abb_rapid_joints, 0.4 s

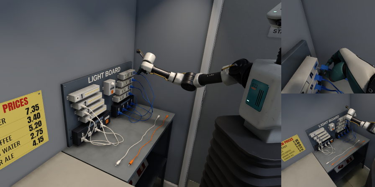R joints 33 55 62 -1 -81 114, 416 -794 308, 47 -37 -80, -61 -80 1, 4, tips 16 33 124, 16 59 125, 7 45 62, -10 43 55, -22 42 51. Torso joints 457. Base. Camera 631 581 701, -16 -91 -38, -99 15 6
MoveAbsJ [33.2,54.9,61.9,-0.8,-81.3,113.7], vmax, fine, tool0;
g_MoveTo 3.9;
Set_thumb [16.5,33.1,124.2];
Set_index [15.8,59.0,125.4];
Set_middle [6.8,45.1,62.1];
Set_ring [-10.1,43.0,55.5];
Set_little [-21.8,41.8,50.6];
Set_torso [457.4];
Set_base [0.0,0.0,0.0];

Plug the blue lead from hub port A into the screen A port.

MoveAbsJ [36.2,54.2,59.3,-1.8,-80.9,108.9], vmax, fine, tool0;
g_MoveTo 0.0;
Set_thumb [17.6,45.6,120.5];
Set_index [17.9,46.0,121.0];
Set_middle [6.8,45.2,62.2];
Set_ring [-10.6,42.8,55.8];
Set_little [-21.4,41.8,50.7];
Set_base [-0.1,0.1,0.0];
